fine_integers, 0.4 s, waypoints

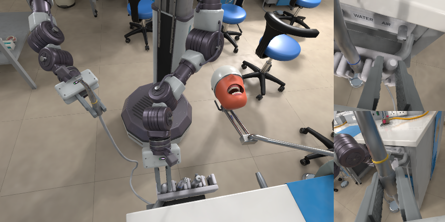R 521 173 905, 17 95 -26, 99 -17 0, 20. L 554 433 754, 53 52 -67, 70 -71 0, 20. Camera 671 483 1364, -49 -29 -82, -58 82 5
52071,17320,90518,-15445,-12975,-11820,2023,55385,43282,75355,-24250,-9993,-10764,2010

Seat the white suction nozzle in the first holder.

52054,17322,90572,-15414,-12998,-11873,0,55335,43304,75317,-24251,-9977,-10751,3321
